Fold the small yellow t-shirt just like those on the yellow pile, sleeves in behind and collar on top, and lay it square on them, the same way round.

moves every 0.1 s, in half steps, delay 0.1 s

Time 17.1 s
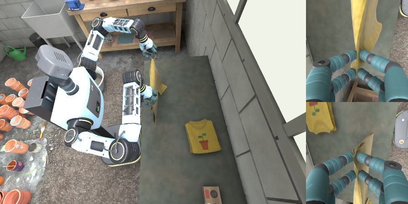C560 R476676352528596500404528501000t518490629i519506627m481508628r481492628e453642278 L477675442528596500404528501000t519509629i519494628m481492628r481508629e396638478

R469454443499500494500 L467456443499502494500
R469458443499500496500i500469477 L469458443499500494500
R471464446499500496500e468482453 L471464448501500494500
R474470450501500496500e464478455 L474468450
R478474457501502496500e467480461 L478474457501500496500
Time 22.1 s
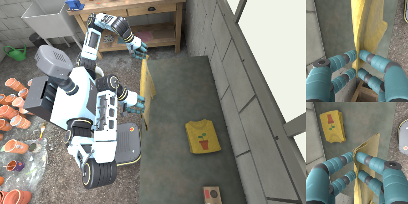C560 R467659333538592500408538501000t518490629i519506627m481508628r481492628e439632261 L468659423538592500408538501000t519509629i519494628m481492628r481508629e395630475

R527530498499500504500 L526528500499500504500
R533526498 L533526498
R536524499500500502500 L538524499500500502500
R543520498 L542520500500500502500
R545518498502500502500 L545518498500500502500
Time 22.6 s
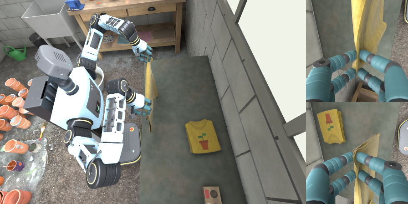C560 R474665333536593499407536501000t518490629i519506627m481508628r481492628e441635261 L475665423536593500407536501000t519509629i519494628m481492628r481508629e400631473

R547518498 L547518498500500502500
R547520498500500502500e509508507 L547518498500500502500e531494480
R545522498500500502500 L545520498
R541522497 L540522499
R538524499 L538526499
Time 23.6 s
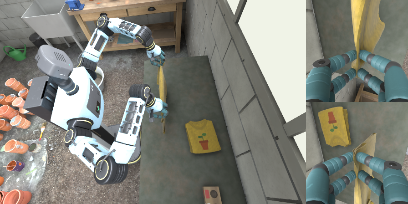C560 R492675333534594500406534501000t518490629i519506627m481508628r481492628e445640264 L493675423534594500406534501000t519509629i519494628m481492628r481508629e411632467

R510510499 L510510499
R506506499 L506506499
hold
hold
hold
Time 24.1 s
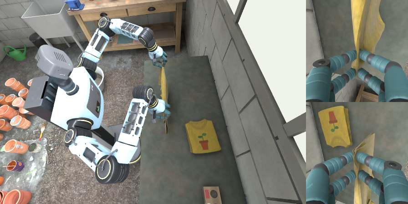C560 R494677333534594500406534501000t518490629i519506627m481508628r481492628e446641264 L495677423534594500406534501000t519509629i519494628m481492628r481508629e413632466

hold
hold
hold
R496500501
hold
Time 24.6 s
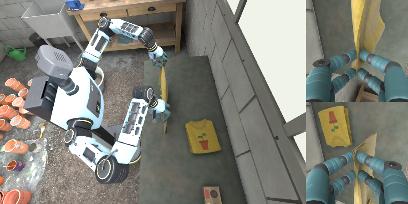C560 R494677333534594500406534501000t518490629i519506627m481508628r481492628e446641264 L495677423534594500406534501000t519509629i519494628m481492628r481508629e413632466

hold
R498498500
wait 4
R494500501 L498500502
R492502503 L497502504500502500500
R487504506500502500500 L499506506
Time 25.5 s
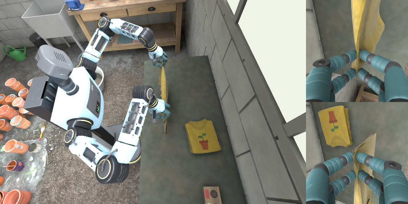C560 R494677333534594500406534501000t518490629i519506627m481508628r481492628e446641264 L495677423534594500406534501000t519509629i519494628m481492628r481508629e412632466

R482508512500504500500 L501508510500504500500
R478512515500508500500 L502512514500506500500
R473516519500508500500 L504514517500508500500
R473518521500510500500 L506518517500510500500
R475520521500510500500 L508522517500510500500
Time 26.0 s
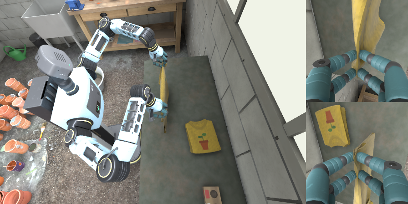C560 R490679336534594498406534505000t518490629i519506627m481508628r481492628e447641266 L496679426534594498406534505000t519509629i519494628m481492628r481508629e412634468

R481522518500512500500e508496515 L510524515500512500500
R486524514500510500500 L515524512500512500500
R493524507500508500500 L517524508
R500526502 L518524504e513504492
R508526499 L522524501
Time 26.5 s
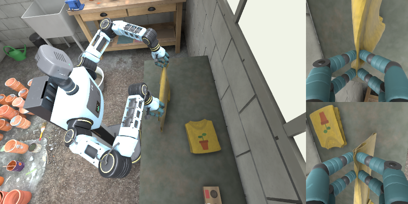C560 R487685339534594496407534512000t518490629i519506627m481508628r481492628e449641268 L499685429533594495407534512000t519509629i519494628m481492628r481508629e414637468

R514526498 L524524499
R521526497 L527524498
R529526498 L529526496
R533524496 L529524494500500498500
R533520494 L527522492
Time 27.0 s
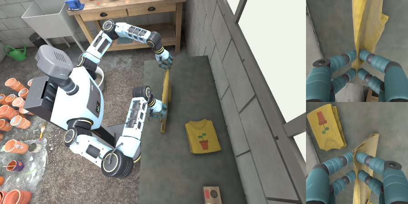C560 R491690339533594495407534512000t518490629i519506627m481508628r481492628e450644269 L505690428533594495407534512000t519509629i519494628m481492628r481508629e418639465

R529516492 L523516493
R525512491 L517512494
R519510492 L511508495
R513506496 L507506495
hold
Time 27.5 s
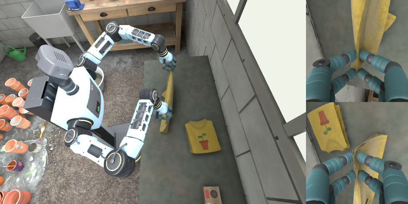C560 R498694338533594496407534512000t518490629i519506627m481508628r481492628e451646269 L510694427534594495407534512000t519509629i519494628m481492628r481508629e422640462

L500500498
hold
hold
hold
hold
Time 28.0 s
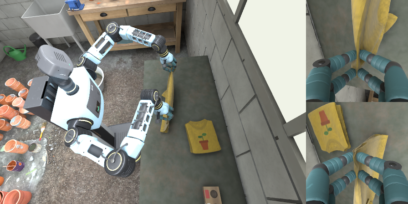C560 R498694338534594496407534512000t518490629i519506627m481508628r481492628e451646269 L510694427534594495407534512000t519509629i519494628m481492628r481508629e422640462

hold
hold
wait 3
R498496498 L498494500
R498492498 L498490500
R498486498 L498482500
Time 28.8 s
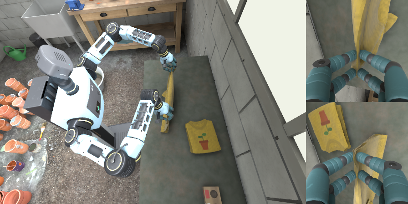C560 R498694338534594496407534512000t518490629i519506627m481508628r481492628e451646269 L510694427534594495407534512000t519509629i519494628m481492628r481508629e422640462

R496480499 L496474499
R496470499 L496464499
R496462499 L494456499
R496456499e495478505 L492448499500498502500e500478488
R496450499 L490442501
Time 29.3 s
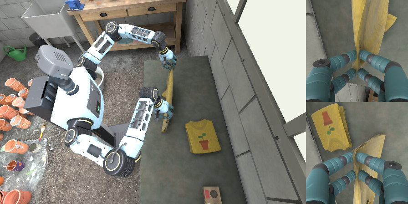C560 R498688338534594496407534512000t518490629i519506627m481508628r481492628e450644270 L510686427534594495407534512000t519509629i519494628m481492628r481508629e421638461

R494444499500498500500 L488434502
R494440501 L484430502502498500500
R492438501500498502500 L480430501
R490436501500498502500 L477432503502496502500
R488440500 L473438504
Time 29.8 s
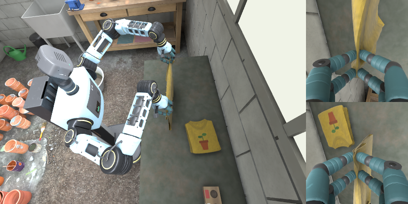C560 R497675338533594496406533511000t518490629i519506627m481508628r481492628e449639271 L507672428533594497406533511000t519509629i519494628m481492628r481508629e419633460

R488442502500498500500 L467442506500496502500e484476500
R481446504500496502500 L455446506500496502500
R475446505500496502500 L440448508499494504500
R461448507501494504500 L428454512501494504500
R450452509501494504500e489476505 L421462514501494506500
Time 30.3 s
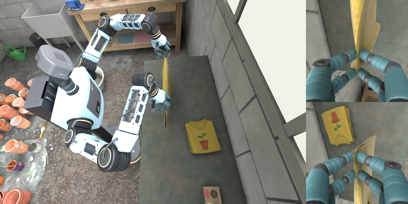C560 R493663339532595497406532508000t518490629i519506627m481508628r481492628e448634273 L497661429531595498405531507000t519509629i519494628m481492628r481508629e413628463

R440460512501494504500 L419476513501494506500
R436470512499494504500 L420486511499494506500
R436482512499494506500 L422494512499494508500e456504530
R438492510499494508500 L422498510499494508500e458504527
R438498508499494508500 L424500510501494508500e458506525
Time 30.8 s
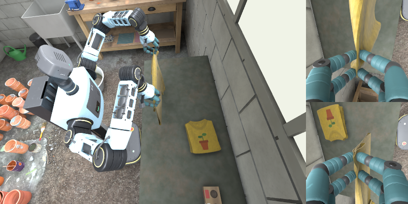C560 R480657342528596499404528504000t518490629i519506627m481508628r481492628e446630273 L480657432528596499404528503000t519509629i519494628m481492628r481508629e403629470

R438500508501494508500 L422502510501494508500e460510525
R436500510501494508500e488484496 L422502510501494510500
R436500510501494508500e484478496 L420502509499494510500
R434500509499494508500e484478498 L420502507499494510500
R434502507499494510500e490486499 L418502507499494508500
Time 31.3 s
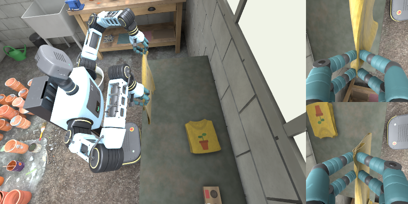C560 R467658344523597500403523500000t518490629i519506627m481508628r481492628e443627272 L464658434522597500403522499000t519510629i519494628m481492628r481508629e393632476

R432504507499494510500 L418504507501494508500
R432504507501494510500 L418504507501494508500
R432504507501494508500 L420506507501494510500
R436504508501494508500 L423506506
R441506506499494508500 L429506505499496508500
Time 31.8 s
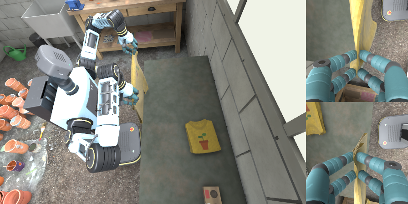C560 R452659346517598501402517495000t519490629i519506627m481508628r481492628e442626272 L447659436518598501402518495000t519510629i519494628m481492628r481508629e385638480

R445506505e496492503 L435506503499496508500
R451506504499496506500e496492503 L443504502499496508500
R457504504501496506500e496492501 L451504502501496506500
R466504501 L460504501
R472504500 L468504500501498504500
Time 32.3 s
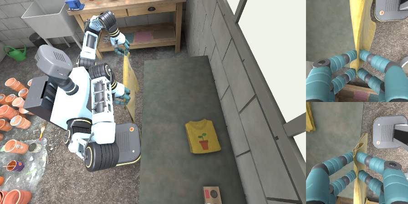C560 R442660347513599501401513492000t519490629i519506627m481508628r481492628e441624273 L435660437514599501401514492000t519510629i519494628m481492628r481508629e379642483

R480502499500498502500 L476502499499498504500
R486500500 L484500500
R492500499
hold
hold
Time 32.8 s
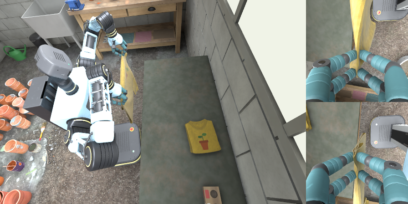C560 R440660348512599501401512491000t519490629i519506627m481508628r481492628e441623273 L432660438512599501401512491000t519510629i519494628m481492628r481508629e378644483

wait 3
R499500496 L497498496
hold
hold
L498500498
hold
hold
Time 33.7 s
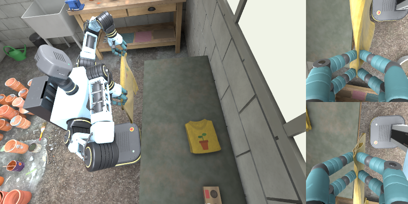C560 R440660347512599501401512491000t519490629i519506627m481508628r481492628e441624273 L432660437512599501401512491000t519510629i519494628m481492628r481508629e378644483

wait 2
R498500498 L498500498
R498504498 L498502498
R499508496500500502500 L499508496500500502500
R499512496 L499512496
R499516496499500504500 L499520494499500504500
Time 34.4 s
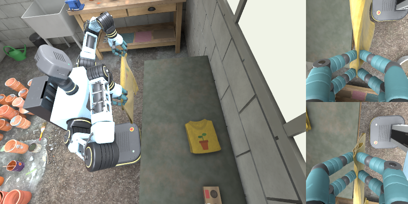C560 R440662347512599501401512491000t519490629i519506627m481508629r481492628e442624273 L432662437511599501401511491000t519510629i519494628m481492628r481508629e378644483

R499522494501500504500 L499524494499500504500
R499528494501500506500 L499530494499500506500
R499532492501500506500 L499536494499500506500
R499536492499500506500 L499540492499500508500
R499538492499500508500 L499544492499500508500
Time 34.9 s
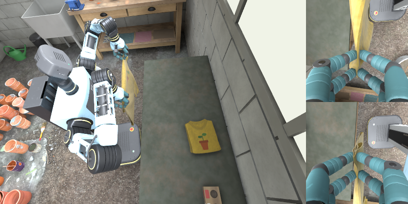C560 R440668346507600501401508491000t519490629i519506627m481508629r481492628e443628271 L432669436507600500401507491000t519510629i519494628m481492628r481508629e378646484

R499542492499500508500e505518491 L499546490501500508500
R499546492499500510500 L499550490501500510500
R499546490499500508500 L499550490499500510500
R499546490499500510500 L499548490499500510500e504502501
R501544490501500508500 L501546490499500510500
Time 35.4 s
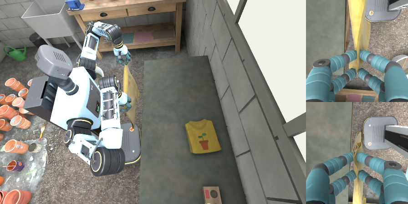C560 R440678345501600500400501491000t519490629i519506627m481508629r481492628e445632269 L432680434499600500400499491000t519510629i519494628m481492628r481508629e380648484

R499544490501500510500 L499544490499500510500
R499544490501500508500 L499544490499500510500
R499542490499500510500 L501542490499500508500t500476485
R499542490499500508500 L503542490
R501542492499500508500 L507542493500502502500
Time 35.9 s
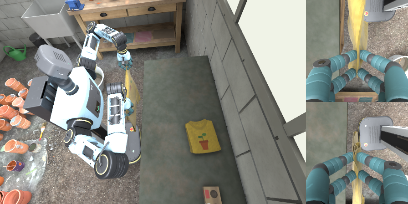C560 R440687343494600500401494491000t519490629i519506627m481508629r481492628e447638267 L433689432493600499401493491000t519510629i519495628m481492628r481508629e382649484

R505544493500502502500e503518494 L517542494500504498500
R511546493500502498500e501514492 L527540496501504496500
R519544492501504494500 L537534495501504492500
R525538493501504492500 L543526496501504492500
R531526494501506490500 L545514496501504490500
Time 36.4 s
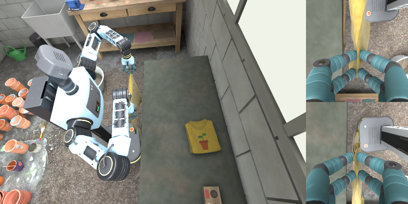C560 R444697342494600500400494493000t519490629i519506627m481508629r481492628e447642266 L439698432495600500400495494000t519510629i519495628m481492628r481508629e386648483

R533512494502504488500 L543504496499504490500
R535504495500504488500 L543498496500504488500e517482492
R537500495500504486500 L543498496500504488500
R541498493500504486500 L547496496500504486500
R545496494500504486500 L549496496500504486500
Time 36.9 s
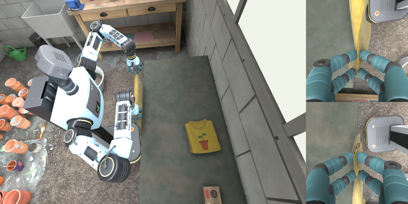C560 R452699341503600500400503496000t519490629i519506627m481508629r481492628e447643265 L449699431503600500400503497000t519510629i519495628m481492628r481508629e390645482

R547496494500504486500 L551496495500504486500
R547498494500504486500 L551498497502502488500
R547498494500506486500e498494500 L551498495502502488500
R549498496502506486500 L551496497502504488500
R547496496502504486500 L549496496500504488500
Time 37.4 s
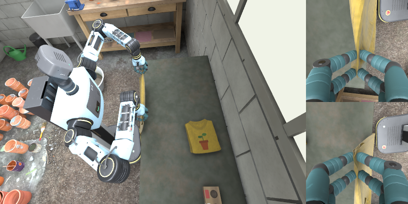C560 R463698340513599500401513500000t518490629i519506627m481508629r481492628e447643264 L461698430512599500401512499000t519510629i519494628m481492628r481508629e396642479

R545496496500502488500 L549496496500504488500
R545496496499500490500 L549496496500502488500
R545496496499500492500 L549496496499502490500e524486485
R545498496501500492500 L549498496499500492500
R545498496501500492500 L549496496501500492500
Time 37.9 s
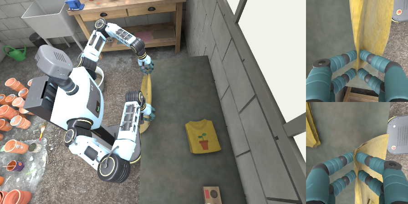C560 R473698340519598500402519501000t518490629i519506627m481508629r481492628e447643265 L472698430519598500402519501000t519510629i519494628m481492628r481508629e401640477

R545498496501500492500 L547498496501500492500
R545496498 L549496496501500492500
R545496498501500494500 L549496496499500492500
R545496498499500492500 L549496498499500492500
R545498496e505496509 L549496496499500492500
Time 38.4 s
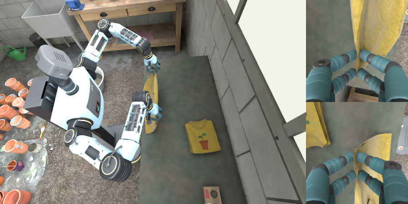C560 R484697339523597500403523501000t518490629i519506627m481508629r481492628e448644266 L483697429523597500403523501000t519510629i519494628m481492628r481508629e408639473

R543498496499500492500 L547496498501500492500
R543496498 L547496498501500492500
R541496497501500492500 L543498498
R536496499 L541498497499500494500
R533498498501500494500 L537496497499500494500
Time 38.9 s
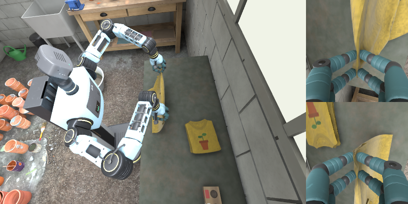C560 R494697339528596500404528501000t518490629i519506627m481508628r481492628e449644268 L494697429527596500404527501000t519510629i519494628m481492628r481508629e413639469

R527498498 L531496498
R522498499501500496500r500534475 L524496499501500494500
R518498498501500496500 L518498498
R514498500 L514498500e510496489
R510498499501502496500 L510498499500500498500
